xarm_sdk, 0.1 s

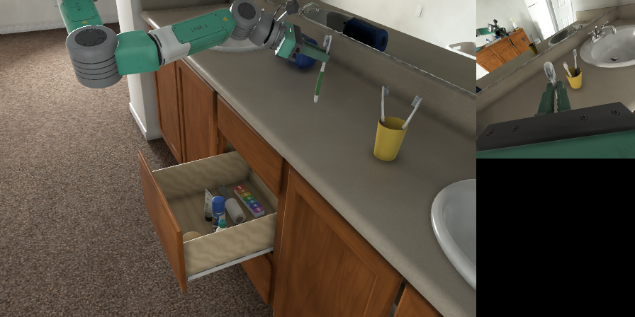R 425 513 738, 41 83 -37, 87 -48 -11, 7. Base. Camera 1194 -116 1085, -73 38 -56, 45 90 2
arm.set_servo_cartesian([424.9, 512.6, 738.2, -164.0, -67.2, 46.4])
arm.set_gripper_position(58)
base.move(0.0, 0.0, 0.0)

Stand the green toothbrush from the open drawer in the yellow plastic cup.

arm.set_servo_cartesian([424.5, 512.8, 738.0, -164.0, -67.2, 46.4])
arm.set_gripper_position(0)
base.move(4.1, -0.1, 0.0)
